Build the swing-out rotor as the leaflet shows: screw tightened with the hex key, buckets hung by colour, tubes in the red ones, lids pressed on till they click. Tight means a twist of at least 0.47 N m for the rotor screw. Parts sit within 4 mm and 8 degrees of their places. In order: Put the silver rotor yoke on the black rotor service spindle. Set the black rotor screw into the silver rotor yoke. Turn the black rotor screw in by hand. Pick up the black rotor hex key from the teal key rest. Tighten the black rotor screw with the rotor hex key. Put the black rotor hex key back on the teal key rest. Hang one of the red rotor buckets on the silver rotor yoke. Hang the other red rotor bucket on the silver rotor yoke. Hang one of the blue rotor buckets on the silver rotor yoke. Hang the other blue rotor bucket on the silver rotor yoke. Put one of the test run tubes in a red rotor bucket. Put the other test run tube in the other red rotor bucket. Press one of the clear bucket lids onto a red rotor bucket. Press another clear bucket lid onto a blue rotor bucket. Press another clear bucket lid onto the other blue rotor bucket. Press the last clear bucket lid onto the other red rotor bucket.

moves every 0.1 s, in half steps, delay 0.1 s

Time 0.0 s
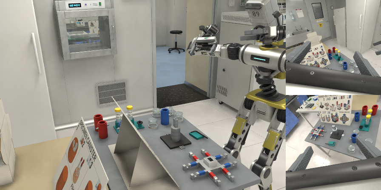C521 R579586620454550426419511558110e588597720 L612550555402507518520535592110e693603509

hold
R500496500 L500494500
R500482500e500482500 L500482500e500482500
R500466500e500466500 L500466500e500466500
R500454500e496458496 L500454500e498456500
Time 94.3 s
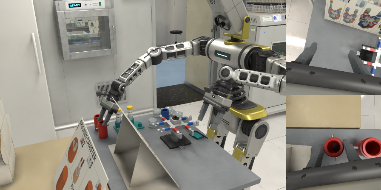C521 R439661558455584468442500581050e513585618 L559626481462591483458500591080e637577446

L508496490
hold
hold
R500494500
R502480502
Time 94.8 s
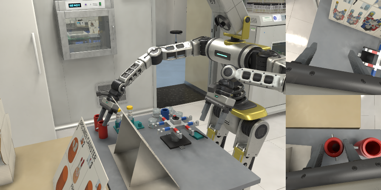C521 R439661558455584469442500581050e513585618 L561625480463591482456500590080e639577446

R506454504
R514432507500502500500e495438528 L500500500
R524414509500504500500
R529406511500504500500
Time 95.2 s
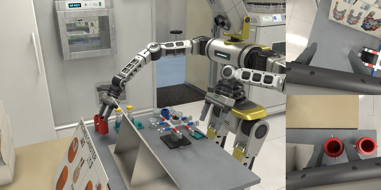C521 R441650559455584469443500582050e512573624 L560625480463591482456500590080e638576446

R533402514498504500500
R535400516498506500500
R535400516500506500500
R537402512500504500500
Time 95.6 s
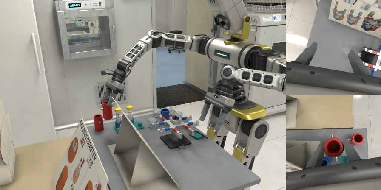C521 R449629562454584471446500584050e515558634 L560626480463591482456500590080e638576446

R546416504500504500500e521446527
R556434497500504500500e521450519
R573458484500504500500
R587478474500504500500
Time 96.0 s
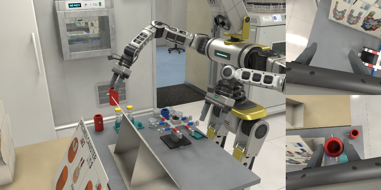C521 R460612562453584472449500586050e519547639 L560626480463591482456500590080e638576446

R596492469500504500500
R598496465500506500500
R600498463
R600498463500504500500e510468462
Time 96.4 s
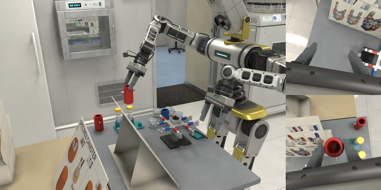C521 R481611555452584474452499588050e521541635 L560626480463591482456500590080e638576446

R600500465500506498500e510468454
R598500465e510474450
R598500465498504500500e511478442
R596504463498506500500e513480433
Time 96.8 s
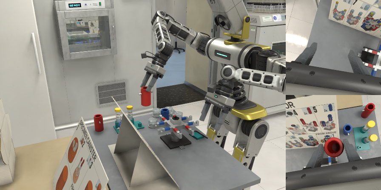C521 R503611547451584476455500589050e523535624 L560626480463591482456500590080e638576446

R592514458500504500500e514488421
R586524452500504500500e516498411
R579534446500504500500e517508403
R573542444500504500500e521518399
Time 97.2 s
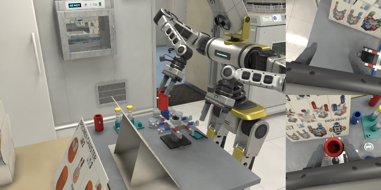C521 R523615537450584477459500591050e527534604 L560626480463591482456500590080e638576446

R571546441500504500500e527526401
R569548443500504498500e531532407
R558544453498504498500
R544538464498502500500
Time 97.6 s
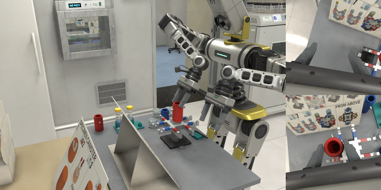C521 R538626524450584480462500592050e533541584 L560626480463591482456500590080e638576446

R525528479
R510518491500500500500
R502508498
hold
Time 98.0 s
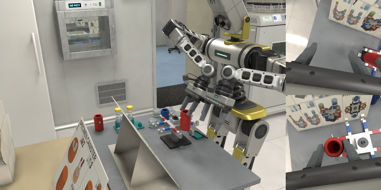C521 R543631520450584479462500593050e535545579 L560626480463591482456500590080e638576446

hold
R500500500
R500504500
R500512500502502500500
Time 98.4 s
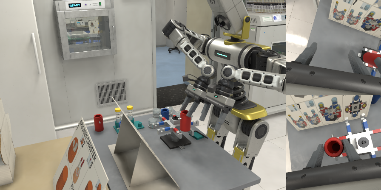C521 R543632520450584479462500593050e535545578 L560626480463591482456500590080e638576446

R500520500
R502532500e492530490
R502542500e482550493
R500552500e478566495
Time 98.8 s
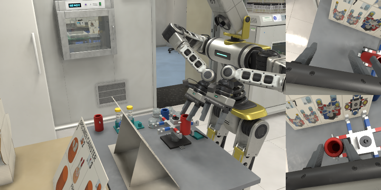C521 R543639520449584481463499593050e533552576 L560626480463591482456500590080e638576446

R498554500e476576499
R500546500e480566503
R502536502e492544500
R502522500e496526500
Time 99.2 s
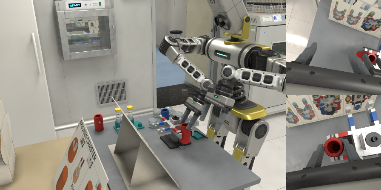C521 R543650520449584481463499593050e529566576 L560626480463591482456500590080e638577446

R500512500500500500514e496520502
R500506500e494512506
Re498506502
hold
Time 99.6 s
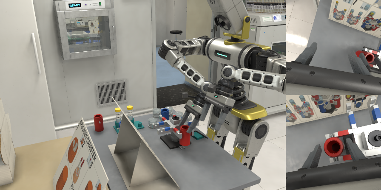C521 R542651520449584481463499593064e529569576 L560626480463591482456500590080e638577446

hold
hold
R500492500
R498480502
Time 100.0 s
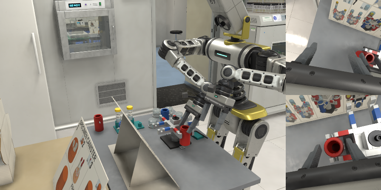C521 R543651520449584481463499593064e529568577 L560626480463591482456500590080e638577446

R494468510
R485460521500502500506
R470456539
R455458556500504500500
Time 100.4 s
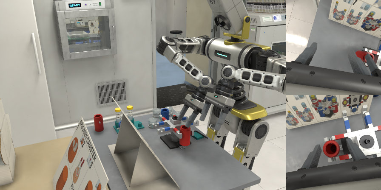C521 R539642524449584481464499593070e525562583 L560626480462591482456500590080e638577446

R447464569500506500500e466462574
R442468575500506500500e468460587
R434474571500506500500e474468589
R427480566500506500500
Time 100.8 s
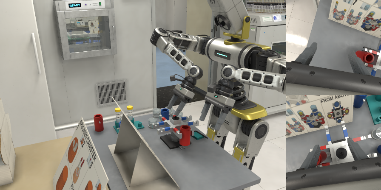C521 R526635540448584483468500595070e518554602 L560626480463591482456500590080e638576446

R419488558500506500500
R413496552502506500500
R412498546502506500500e495496570
R410498546500506500500e499496568
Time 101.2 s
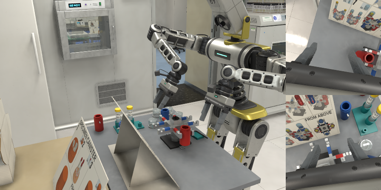C521 R508633552448584485472500596070e515553620 L560626480463591482456500590080e638576446

R410500546500506500500e501500562
R408500546500506502500
R408500544500506502500
R408504540500506500500e500522546
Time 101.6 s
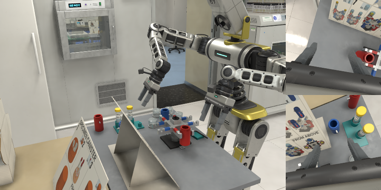C521 R487634563447584487476500597070e516554634 L560626480463591482456500590080e638577446

R406510535500506500500e496536534
R404514531500506500500e497528522
R405518525500506500500
R403520519500506502500
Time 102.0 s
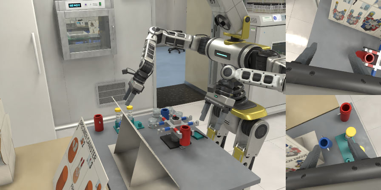C521 R466637570447584490481500598070e515560638 L560625480462591482456500590080e638576446

R403522519500506502500
R403520519498506502500
R403520517498504500500
R407522517500504500500
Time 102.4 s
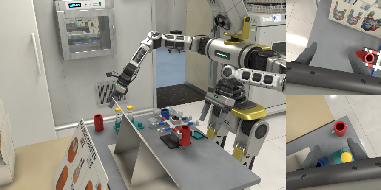C521 R444641575447584492485500599070e513567633 L560625480463591482456500590080e638576446

R419524514500504502500
R437524511500504502500
R464518506
R484514501
